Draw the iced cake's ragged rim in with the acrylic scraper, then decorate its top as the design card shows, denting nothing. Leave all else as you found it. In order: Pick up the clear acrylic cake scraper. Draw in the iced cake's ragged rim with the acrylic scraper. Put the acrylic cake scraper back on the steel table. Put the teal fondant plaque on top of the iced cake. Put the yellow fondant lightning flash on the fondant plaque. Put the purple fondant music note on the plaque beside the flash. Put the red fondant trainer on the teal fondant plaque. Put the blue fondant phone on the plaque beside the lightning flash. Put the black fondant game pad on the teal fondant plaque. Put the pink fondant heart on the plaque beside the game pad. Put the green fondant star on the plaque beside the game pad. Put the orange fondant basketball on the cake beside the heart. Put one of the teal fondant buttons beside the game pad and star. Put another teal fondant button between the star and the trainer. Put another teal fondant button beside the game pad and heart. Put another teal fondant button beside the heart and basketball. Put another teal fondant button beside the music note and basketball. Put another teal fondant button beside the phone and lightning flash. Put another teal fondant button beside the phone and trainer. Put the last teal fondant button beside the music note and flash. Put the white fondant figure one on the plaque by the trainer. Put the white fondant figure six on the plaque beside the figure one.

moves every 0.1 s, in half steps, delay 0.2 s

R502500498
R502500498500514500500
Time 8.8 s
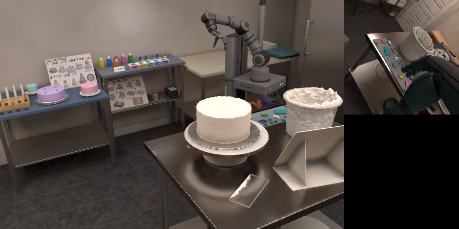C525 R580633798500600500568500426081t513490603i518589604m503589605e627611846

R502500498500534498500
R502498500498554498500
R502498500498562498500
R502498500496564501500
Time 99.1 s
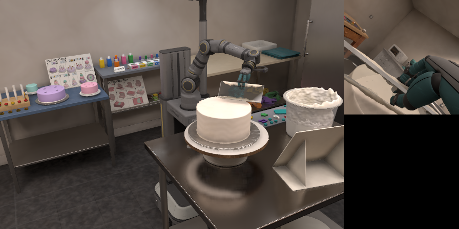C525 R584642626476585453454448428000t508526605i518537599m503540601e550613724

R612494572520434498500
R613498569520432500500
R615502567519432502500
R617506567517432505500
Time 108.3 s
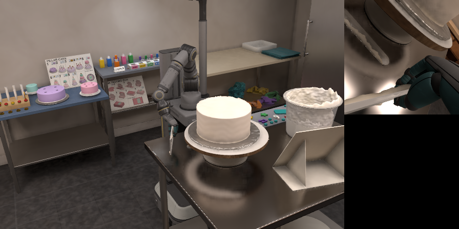C525 R495709638498600503559504419000t503528604i517533597m504548605e521616704

Rt509505500i500505504m499500500
Rt513508500i501513507m498500500
Rt516511499i501518508m497499499
Rt518514497i501519507m498496498
Rt515513495i501510503m499494497
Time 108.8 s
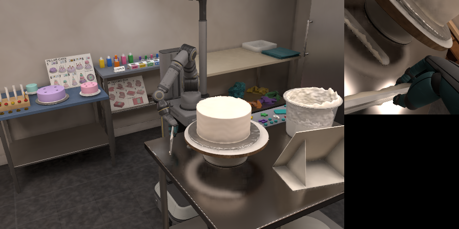C525 R495709638498600503559504419004t506530604i517541602m503550606e521616704

Rt508507496i500500501m502493497
Rt501499499i500493500m503493497
hold
hold
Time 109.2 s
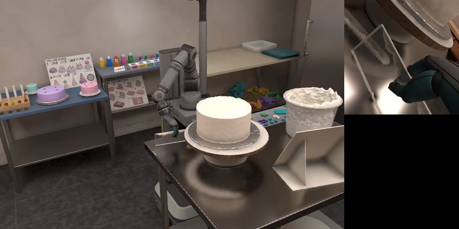C525 R495709638498600503559504419000t524539602i518554607m502546604e521617704

hold
Rt499490503i500500499m500505502
Rt498476502i500504500m500509503
Rt499476502i500504500m500512503
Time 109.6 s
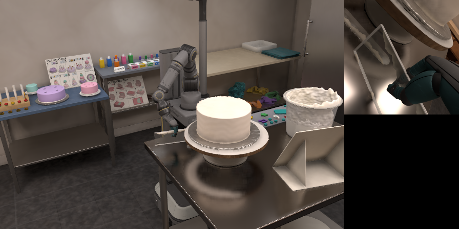C525 R495709638498600503559504419000t523535602i518549607m504543603e521617704

Rt499482500i500503500m500503501
Rt500497500m500497499
Rt500504500
Rt500506500
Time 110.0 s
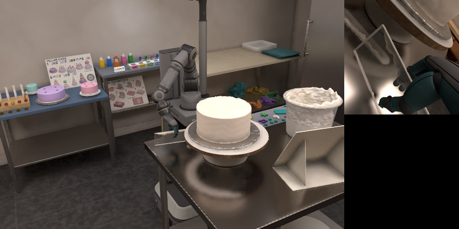C525 R495709638498600503559504419029t522512605i518553607m504552606e521617704

Rt500505500
Rm500499500
hold
hold
R502500500502512502500
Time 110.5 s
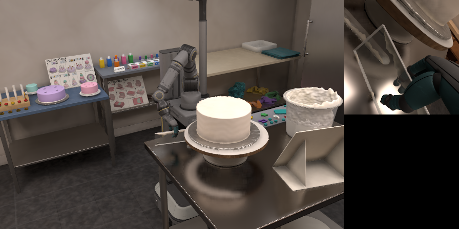C525 R495709638498600503559504419020t522518605i518553607m504548605e521617704

R504500501507524503500
R505500503509534504500
R505502503509536504500
R504502501509536504500
R504502501509536504500
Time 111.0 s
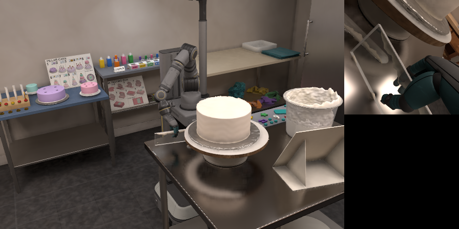C525 R496709639497600507549507413020t522518605i518553607m504548605e522615706

R505500503509536504500
R503500504507534505500
R502500502505524503500
hold
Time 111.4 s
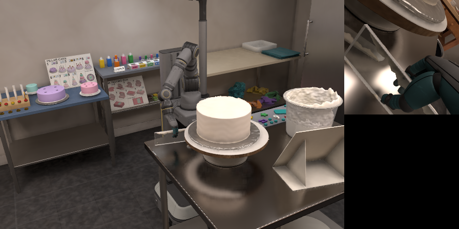C525 R497710639497599513529513405020t522518605i518553607m504548605e525614708

Rt499502500
hold
hold
hold
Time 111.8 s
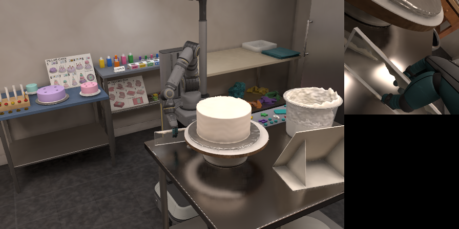C525 R497710640497599515518515403019t521519605i518553607m504548605e526613710

hold
hold
R502500500
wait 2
R500500500
hold
Rt492504500i500495498m499500500
hold
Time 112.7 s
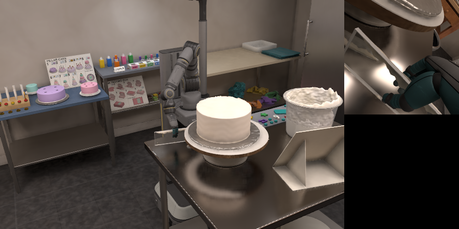C525 R497710640497599515519515403018t521520605i518553607m504548605e526613710

hold
Ri500498500
hold
hold
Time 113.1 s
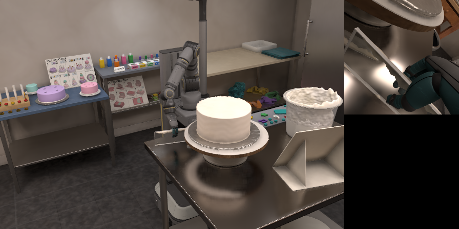C525 R497710640497599515519515403012t514523605i518548605m503548605e526613710

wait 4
Rt500513498
hold
hold
Rt501507499
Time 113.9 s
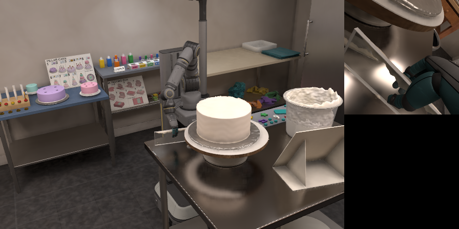C525 R497710640497599515519515403009t513526605i518547605m503548605e526613710

Rt501509499i499499500m501499500
Rt501511498m501498500
Rt501512497i498497500m501497500
Rt502512495i499495498m501495498
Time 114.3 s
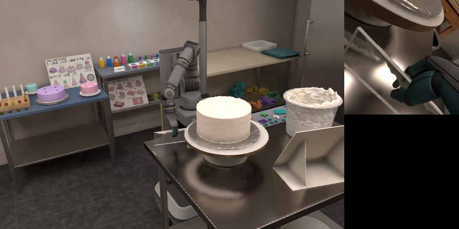C525 R497710640497599515519515403002t513534604i518549606m503549606e526613710

Rt502511494i499492497m500492497
Rt502508494i500490496m500490495
hold
hold
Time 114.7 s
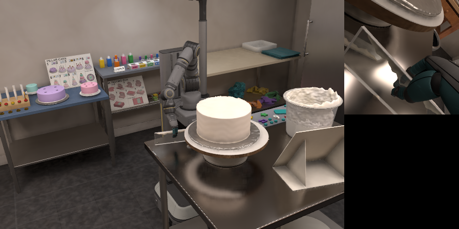C525 R497710640497599515519515403001t514537604i517550606m504550606e526613710

hold
hold
R500494500
R498490502
